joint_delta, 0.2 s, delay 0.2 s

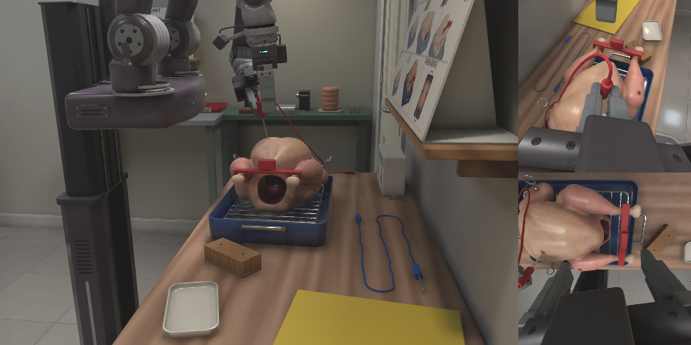R joints 5 3 10 135 8 27 -15, 327 -197 1145, 8 6 -100, 6 -100 -6, 94. L joints -12 16 38 133 -58 -63 -22, 301 -35 1106, 24 -82 -52, -97 -15 -21, 12. Torso joints 854. Base. Camera 362 -1220 1283, -5 96 -27, 100 5 -2

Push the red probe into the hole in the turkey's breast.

R500501500499500500500500 L501526514475507492485488 B500500500
